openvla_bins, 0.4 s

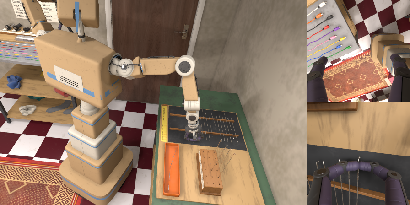R 242 232 1283, 15 74 66, -99 7 15, 0, tips 0 -7 130, 0 6 130. L -665 -510 1625, -9 73 68, 88 38 -29, 126, tips 0 75 146, 0 -74 147. Base. Camera 1030, 9 -73 -68

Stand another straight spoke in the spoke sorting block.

128 125 126 128 126 131 0 128 130 127 128 125 127 128 128 128 128 128 128 255 128 128 128 128 128 128 128 128 128
